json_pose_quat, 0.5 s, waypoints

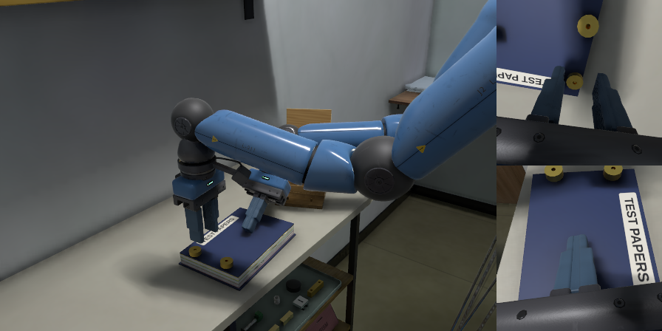R 584 105 849, 17 76 -62, 99 -14 10, 0. L 629 219 900, 1 0 -100, 20 98 0, 34. Base. Camera 271 812 1336, 36 -84 -41, -93 -38 -5
{"right": {"position": [0.584, 0.105, 0.849], "rotation": [0.248, -0.665, -0.608, -0.356], "gripper": 0.000}, "left": {"position": [0.629, 0.219, 0.900], "rotation": [0.008, 0.099, 0.995, -0.001], "gripper": 0.034}, "base": [0.000, 0.000, 0.000]}

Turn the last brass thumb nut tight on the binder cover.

{"right": {"position": [0.583, 0.105, 0.843], "rotation": [0.246, -0.666, -0.611, -0.351]}, "left": {"position": [0.611, 0.222, 0.898], "rotation": [0.005, -0.399, 0.917, -0.003]}}
